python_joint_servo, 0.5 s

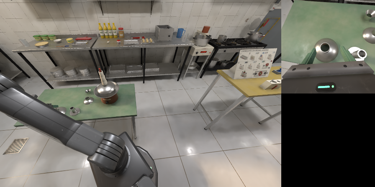R joints -33 62 77 -67 33 -73, 712 264 835, 61 -21 -77, -32 -95 1, 78. Torso joints 441. Base. Camera -104 -47 1484, 54 -43 -72, -61 -79 0
arm.servo_j([-0.583, 1.074, 1.341, -1.167, 0.584, -1.269])
arm.gripper.move(0.078)
torso.move(0.441)
base.move(0.000, 0.000, 0.000)

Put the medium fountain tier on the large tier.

arm.servo_j([-0.603, 1.100, 1.293, -1.137, 0.604, -1.288])
